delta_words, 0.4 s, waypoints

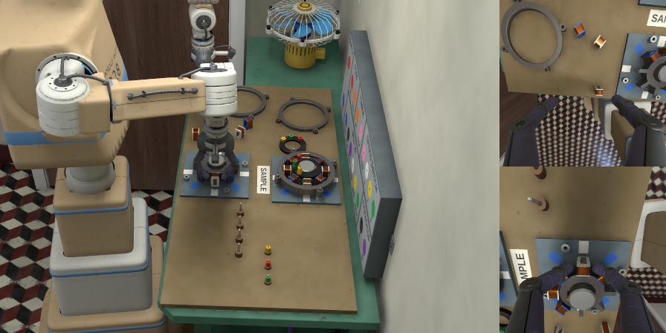R -55 1165 1281, -1 100 2, -100 -1 2, 29, tips 0 -23 145, 0 23 146. L -96 1079 1531, 0 100 0, 9 0 -100, 84, tips 0 53 146, 0 -47 147. Base. Camera 2049, 2 66 75, 100 -3 0

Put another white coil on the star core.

R right 4 up 40 near 17 open 1t500499500i500501500 L left 15 down 25 near 29 cw 2 close 30t500487500i500519500 B500500500
